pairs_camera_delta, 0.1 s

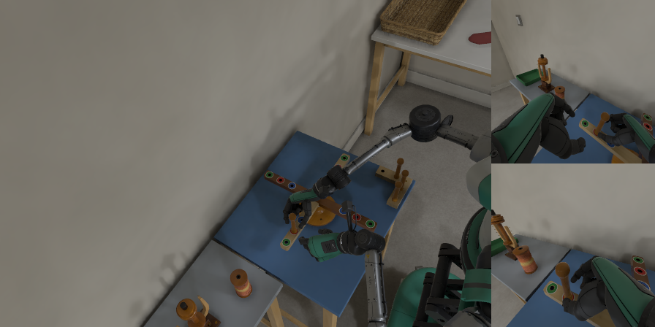R 165 201 1417, -17 94 31, -90 -27 35, 20, tips 15 23 124, 15 71 126, 6 45 71, -10 39 63, -22 41 57. L 201 219 1266, -10 -2 99, 93 -35 8, 28, tips 16 -17 125, 16 -77 126, 7 -43 74, -10 -40 66, -21 -39 59. Base. Camera 1401, -15 -58 -80

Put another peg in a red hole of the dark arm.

R: position x=+6 y=-26 z=-14 rotation rx=-0.1 ry=+0.0 rz=+0.0 grip=+1 thumb thumb_x=+0 thumb_y=+0 thumb_z=+0 index index_x=+0 index_y=+0 index_z=+0 middle middle_x=+0 middle_y=+0 middle_z=+2 ring ring_x=+0 ring_y=+0 ring_z=+2 little little_x=+0 little_y=-1 little_z=+2 | L: grip=+1 thumb thumb_x=+0 thumb_y=+0 thumb_z=+0 index index_x=+0 index_y=+0 index_z=+0 middle middle_x=-1 middle_y=+0 middle_z=+0 ring ring_x=+0 ring_y=+0 ring_z=-1 little little_x=+0 little_y=+0 little_z=+0 | base forward=+0 left=+0 turn_left=+0.0
